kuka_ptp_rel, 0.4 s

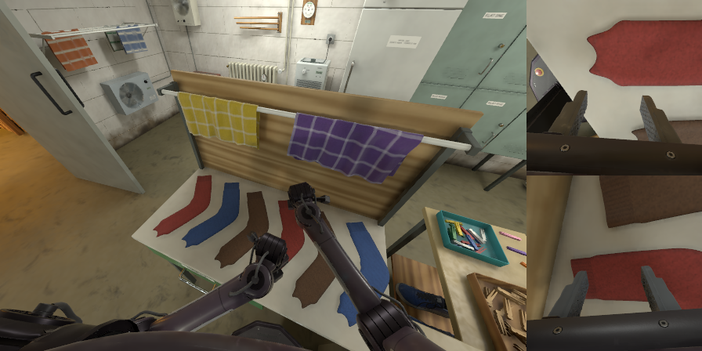R joints 22 4 -36 84 16 -86 99, 582 -77 891, 35 -11 -93, -92 -19 -33, 60. L joints 3 13 -55 112 39 -106 60, 324 19 866, -1 0 -100, 68 -73 0, 60. Torso joints 810. Base. Head 9 45. Camera 139 11 1524, 70 11 -71, 15 -99 0

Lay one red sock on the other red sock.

R: PTP_REL {A1 -0.38, A2 0.44, A3 -0.25, A4 1.00, A5 0.18, A6 -0.29, A7 0.13}
L: PTP_REL {A1 0.05, A2 0.44, A3 -0.66, A4 0.52, A5 0.05, A6 -0.01, A7 0.66}
SET_base({forward 38.6, left -5.9, turn_left 5.32})
